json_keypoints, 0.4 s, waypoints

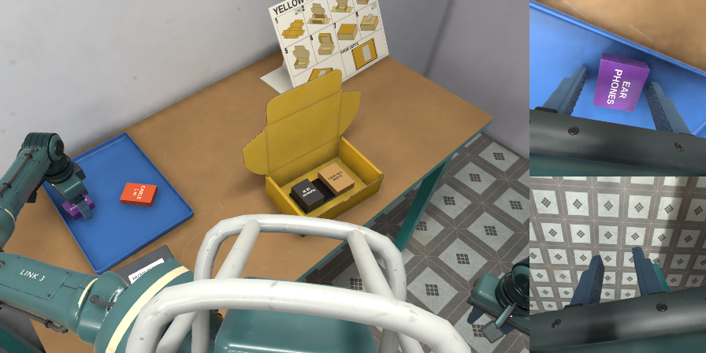R 430 -193 95, 2 0 -100, -2 100 0, 35. L 189 707 25, 0 2 -100, 12 99 2, 73. Base. Camera -32 -23 879, 51 37 -78, 58 -82 -1
{"right": {"points": [428.0, -193.9, 215.2, 430.7, -221.0, 95.1, 429.3, -165.8, 95.3]}, "left": {"points": [189.0, 704.9, 144.6, 194.7, 753.0, 25.4, 183.2, 660.8, 23.9]}, "base": [0.0, 0.0, 0.000]}

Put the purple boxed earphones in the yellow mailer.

{"right": {"points": [427.7, -194.2, 215.4, 430.4, -221.2, 95.3, 429.0, -166.1, 95.6]}, "left": {"points": [188.4, 705.8, 145.3, 193.0, 737.3, 25.6, 184.9, 676.8, 25.0]}, "base": [0.1, -0.1, 0.000]}
